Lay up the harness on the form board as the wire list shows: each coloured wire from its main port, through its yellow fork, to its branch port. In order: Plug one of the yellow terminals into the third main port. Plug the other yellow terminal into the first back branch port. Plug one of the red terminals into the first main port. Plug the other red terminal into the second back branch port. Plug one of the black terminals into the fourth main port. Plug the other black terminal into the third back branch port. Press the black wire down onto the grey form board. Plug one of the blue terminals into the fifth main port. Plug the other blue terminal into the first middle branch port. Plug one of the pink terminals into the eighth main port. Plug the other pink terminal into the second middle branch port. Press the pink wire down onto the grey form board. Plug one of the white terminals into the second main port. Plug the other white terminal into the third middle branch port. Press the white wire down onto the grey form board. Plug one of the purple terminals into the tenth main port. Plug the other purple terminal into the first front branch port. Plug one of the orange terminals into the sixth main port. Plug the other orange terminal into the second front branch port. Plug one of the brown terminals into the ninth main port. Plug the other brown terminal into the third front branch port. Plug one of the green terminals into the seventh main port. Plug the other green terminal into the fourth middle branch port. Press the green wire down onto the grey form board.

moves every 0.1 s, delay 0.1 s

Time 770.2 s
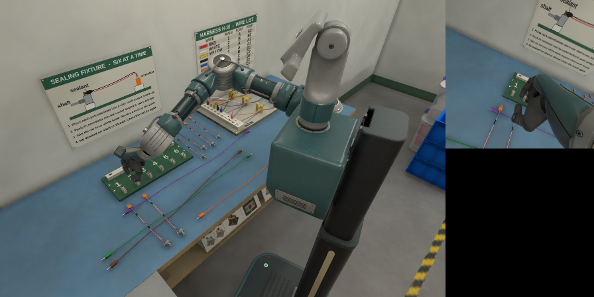C541 R424670406479596481432500574008t518530606i518563608m507544574r490541566l478539559e501601459

hold
hold
hold
hold
R501512498
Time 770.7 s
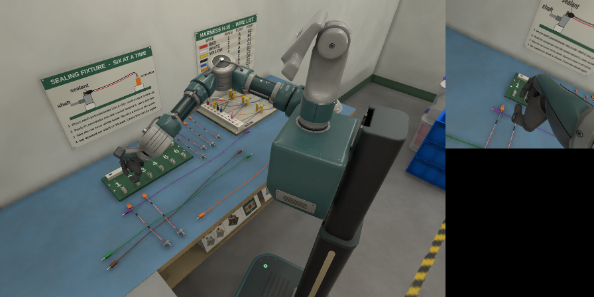C541 R424670407479596480433501574008t518530606i518563608m507544574r490541566l478539559e501601460

R502526499
R504541499
R504547498500499500500e495525496
R504545498
R503534498
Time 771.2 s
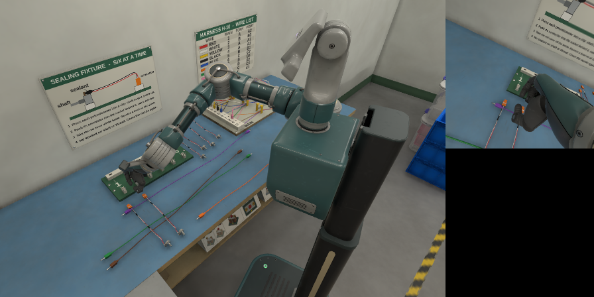C541 R425686406480596480432501573008t518530606i518563608m507544574r490541566l478539559e499612458

R502519499
hold
hold
hold
hold
hold
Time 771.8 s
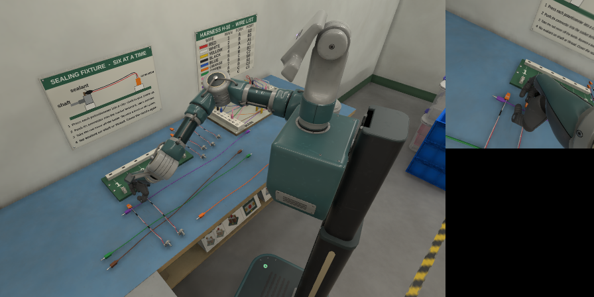C541 R425693406480596480432501573008t518530606i518563608m507544574r490541566l478539559e499615458

R502500501
hold
hold
hold
R499499503503489500500t500499500i500501500
R499498507505478500500e507491513
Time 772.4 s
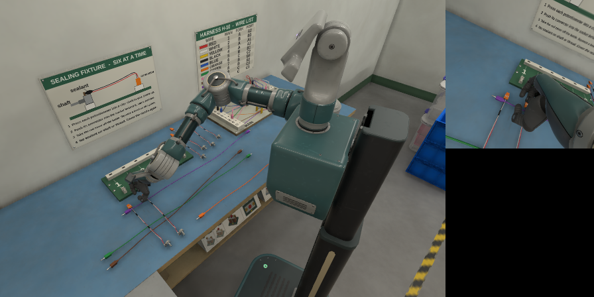C541 R425693407481596480428500570009t518530606i518564608m507544574r490541566l478539559e499615459

R498498510506472500500e510487517
R498498510506472500500e511493518
R498498509506472500500e512497519
R498498509505473500500t500499500e511501517
R498498509505473500500e511500516
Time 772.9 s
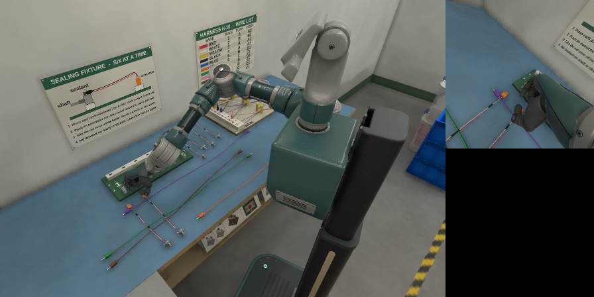C541 R425693412491598483404496528010t518529606i518564608m507544574r490541566l478539559e505611468

R499499509506473500500e510503514
R498498509506472500500e508501511
R498499508506472500500i500501500e506502508
R497498508506472500500e505502506
R497499508506473501500
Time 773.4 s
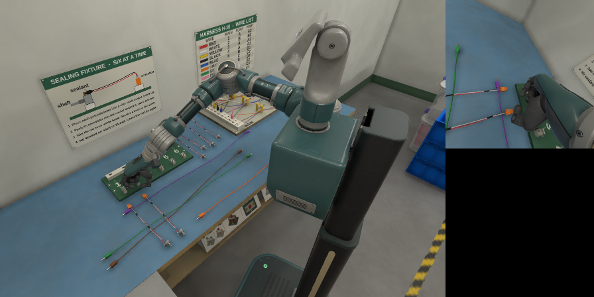C541 R424692417499599490402497480011t518529606i518565608m507544574r490541566l478539559e508612473

R497498509506473501500e504517506
R497498508506473500500t500499500
R499500508506472500500
R499499507506473500500
R500499504504482500500i499501500
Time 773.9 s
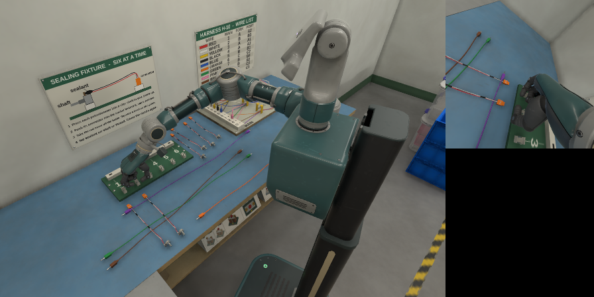C541 R423692422502600499422501437012t518528606i518565608m507544574r490541566l478539559e510621474

hold
hold
R501500499
hold
R503505496503500502500
R509515490506500506500
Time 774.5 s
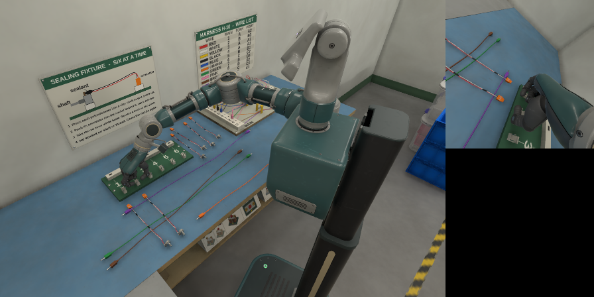C541 R423692423502600501426502432012t518528606i517566608m507544574r490541566l478539559e509622474

R514523483509499509500i500499500e498487498
R516527482510499510500
R513525484508499509500e495502494
R508521490504499505500e499517498
R503514497e501518500
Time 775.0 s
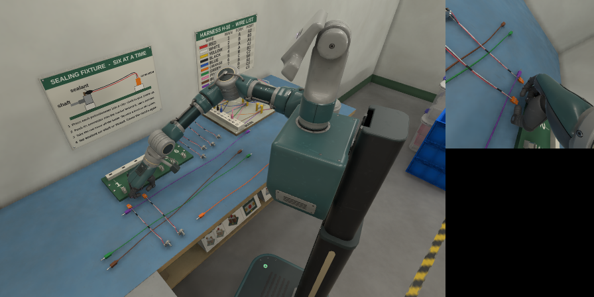C541 R428704416488598515427501432012t518528606i517566608m507544574r490541566l478539559e508621473

Re501508500
hold
hold
hold
Rt500505500i501496501
R501500500501501499500
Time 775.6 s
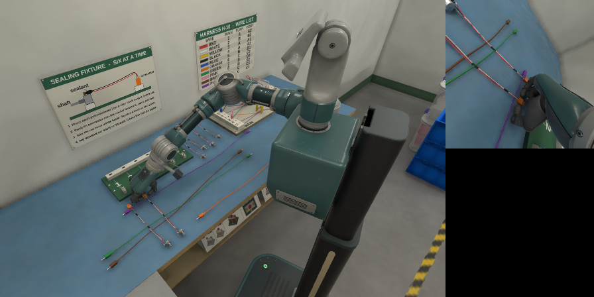C541 R428706416487598515427501432012t518528606i518565607m507544574r490541566l478539559e509623473

Ri501495500
Rt500502500i500495500
Rt500502500i500495500
Ri499500500
Rt500502500i500501500
